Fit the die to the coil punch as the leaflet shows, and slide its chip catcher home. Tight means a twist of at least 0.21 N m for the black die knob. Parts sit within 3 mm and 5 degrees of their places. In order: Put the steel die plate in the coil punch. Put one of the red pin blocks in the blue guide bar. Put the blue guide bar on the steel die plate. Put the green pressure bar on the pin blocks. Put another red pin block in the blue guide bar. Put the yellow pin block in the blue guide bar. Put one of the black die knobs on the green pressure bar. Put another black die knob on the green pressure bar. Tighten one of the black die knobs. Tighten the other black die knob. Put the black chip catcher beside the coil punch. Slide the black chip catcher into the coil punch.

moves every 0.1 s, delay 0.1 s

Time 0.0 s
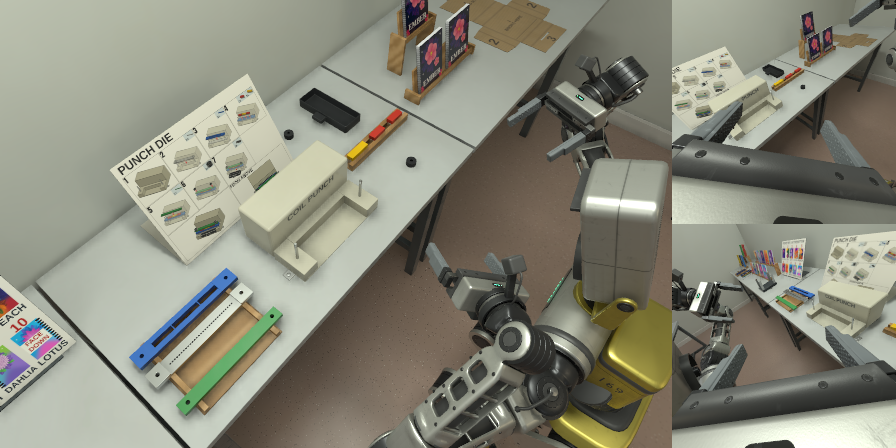C556 R597668411416536460462513591110e659713460 L555676352483538591593536503110e524707273

hold
R500498500 L500498500
R500493500e500494500 L500493500e500494500
R500487500e500487500 L500487500e500487499
R500481500e500481500 L500481500e500481499
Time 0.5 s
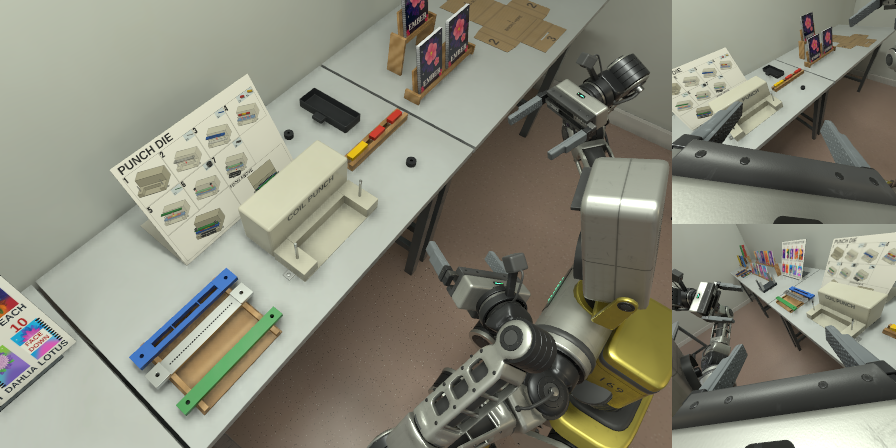C556 R597666411416536460462513591110e659712460 L555674352483538591593536503110e524706274

R500477500e499477500 L500477500e499477502
R500474500e499474499 L500474500e499475504
R500476500e499476500 L500476500e500477502
R500479500e500479500 L500479500e500479500
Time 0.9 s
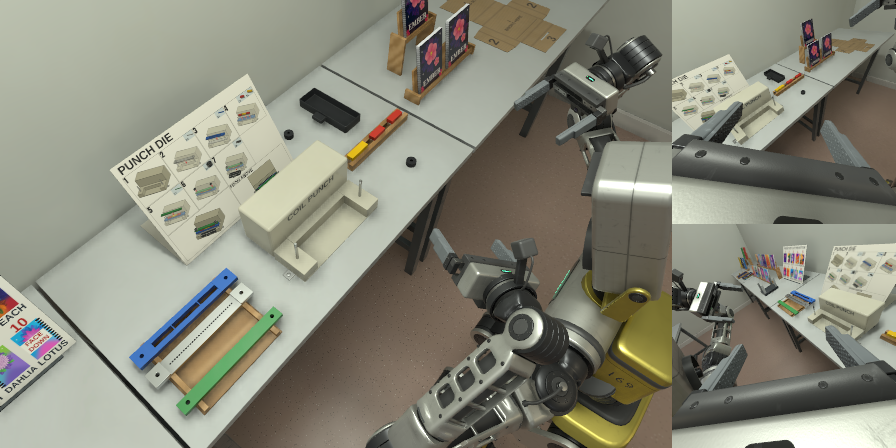C556 R597656411416536460462513591110e658702460 L555664352483538591593535503110e524697274

R500480500e500480500 L500480500e500479500
R500479500e500479500 L500479500e500479500
R500479500e500479500 L500479500e500479500
R500479500e500479500 L500479500e500479499
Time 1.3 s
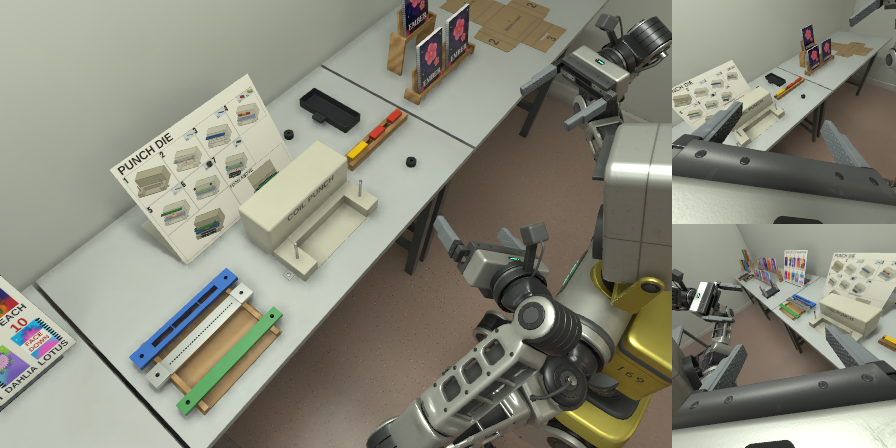C556 R597647411416536460462513591110e658693460 L555655352483538591593536503110e524688275

R500479500e500478500 L500478500e500478499
R500477500e500477500 L500477500e500477500
R500476500e500476500 L500476500e500477500
R500478500e500478500 L500478500e500478500
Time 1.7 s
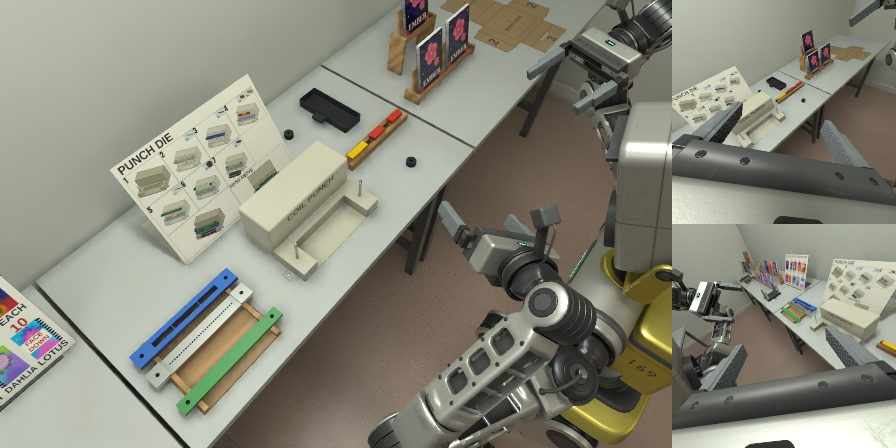C556 R597637411416536460462513591110e658684460 L555645352483538591593536503110e524678274

R500480500e501480500 L501480500e500479499
R500483500e502482501 L500483500e501482497
R500488500e503487501 L500488500e501487495
hold
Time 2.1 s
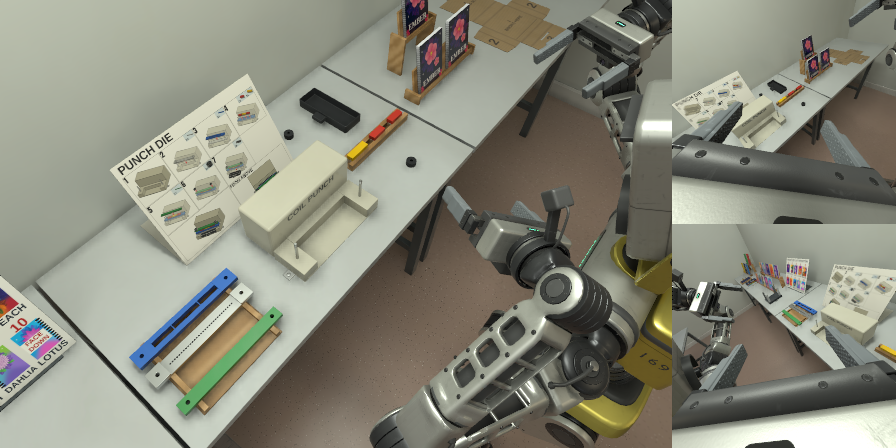C556 R597629411416536460462513591110e659675460 L555638352483538591593536503110e524669274

hold
hold
hold
hold
hold
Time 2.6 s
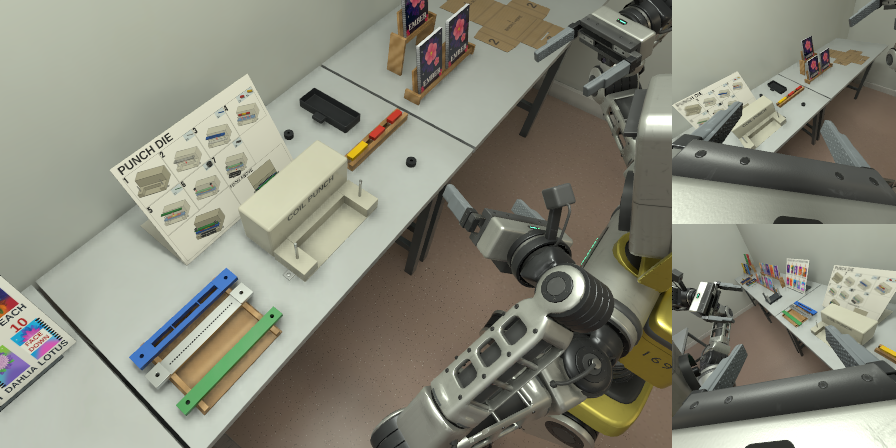C556 R597628411416536460462513591110e659674460 L555636352483538591593536503110e524668273

B504500506
B511500516
B520501529
B529501541
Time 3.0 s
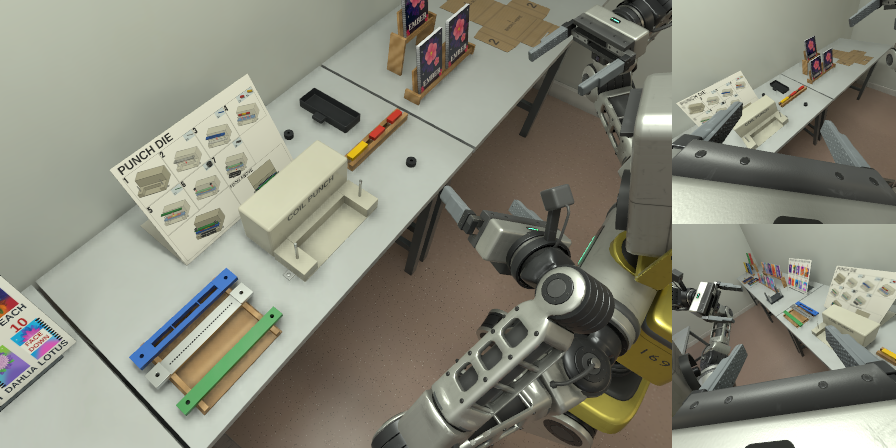C556 R592628411417536457459513590110e655673462 L553636351480538590593536506110e524668272

R498500500 L498500500 B537501551
B543502560
L499500500 B548503568
B552504573
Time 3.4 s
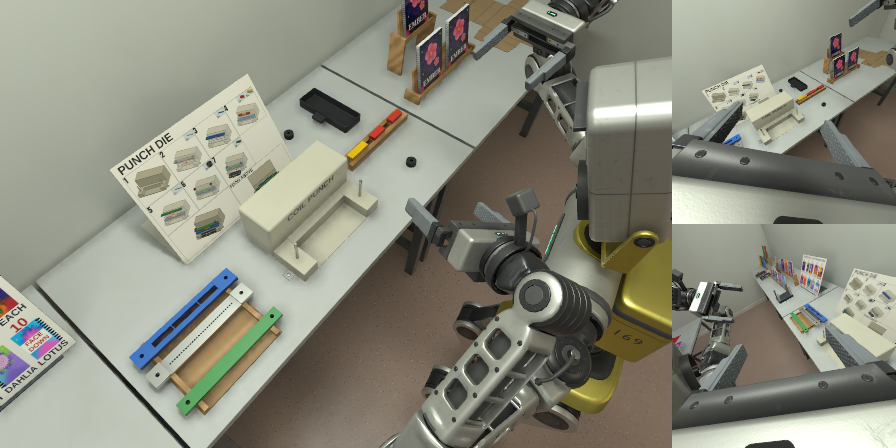C556 R568628413425536444445513583110e625673472 L538636347466538586591536520110e523668265

R499500499 B554504577
B555504578
L500500499 B554504577
B552504574
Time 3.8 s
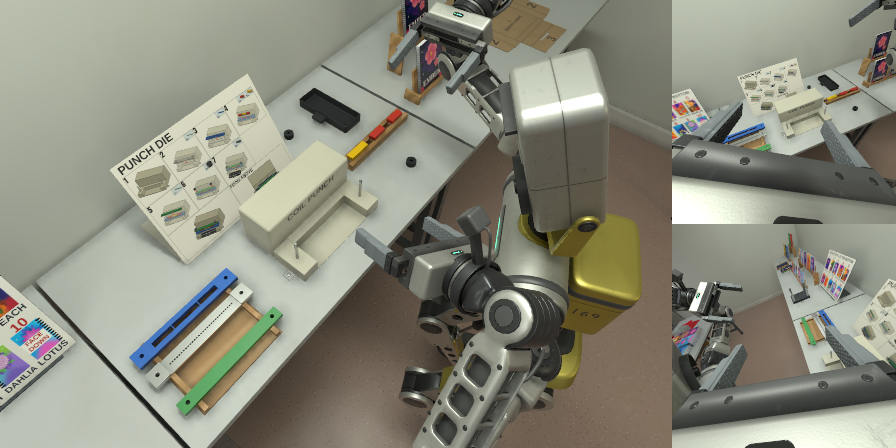C556 R532628408440536429428513568110e576673478 L519636337447538576584536541110e523668254

B548503569
B543502562
B537502553
B530502543
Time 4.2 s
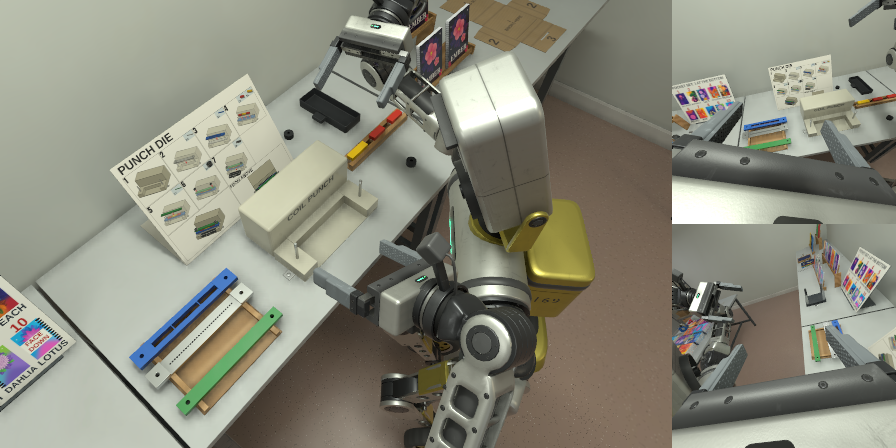C556 R504628397455536418416513552110e530673475 L504636325433538564574536557110e525668244

B522501532
L501499501 B514500520
B505500507
R501499502 B500500494
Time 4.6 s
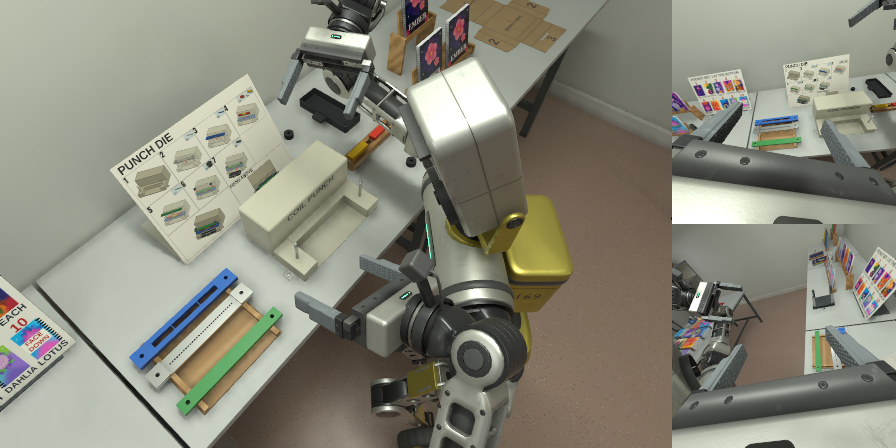C556 R492628391462536415412513545110e508673469 L499636320428538558569535563110e526668240

R502499501 L501500500 B499500481
B500500469
B501500458
R500500501 L500500501 B501500449
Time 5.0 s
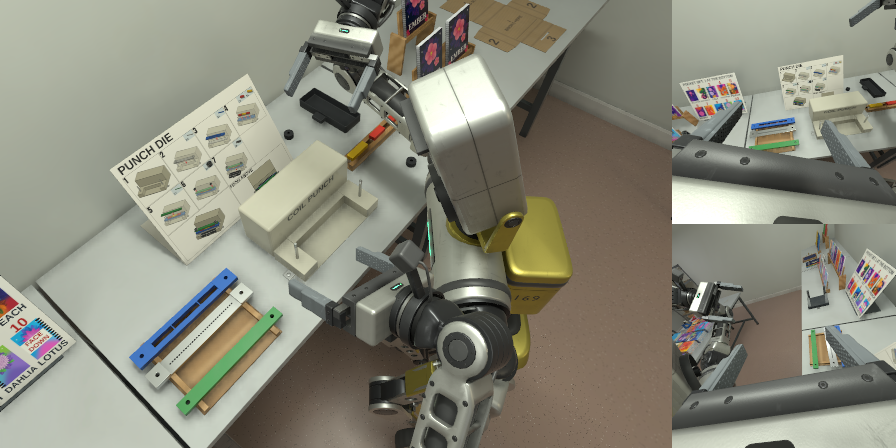C556 R495628396457536417415513551110e514673472 L497636325432538563573536558110e521668242

L500500501 B500500440
B500500432
B500500427
B500500423
